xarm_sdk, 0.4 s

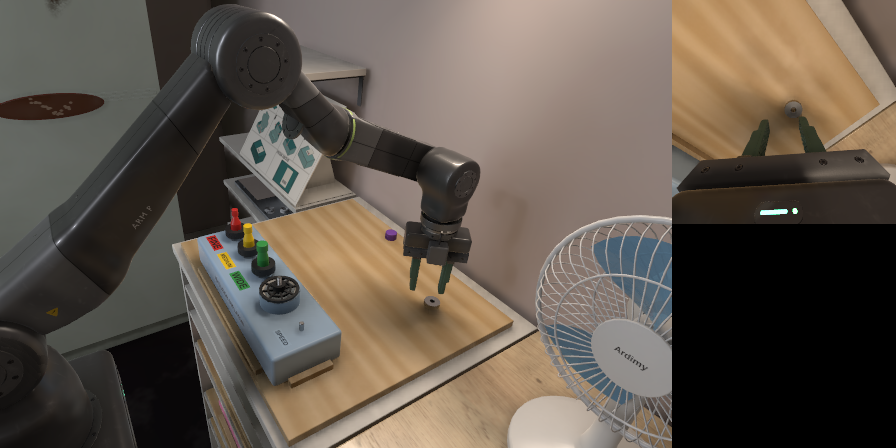R 702 -58 956, -1 0 -100, 76 -65 0, 42. Base. Camera 200 -486 1464, 48 71 -52, 85 -53 5
arm.set_servo_cartesian([702.3, -57.9, 955.9, -179.8, 0.3, 49.8])
arm.set_gripper_position(324)
base.move(0.0, 0.0, 0.0)

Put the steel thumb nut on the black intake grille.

arm.set_servo_cartesian([719.7, -63.7, 935.8, -180.2, 0.1, 54.2])
base.move(0.0, 0.1, 0.0)
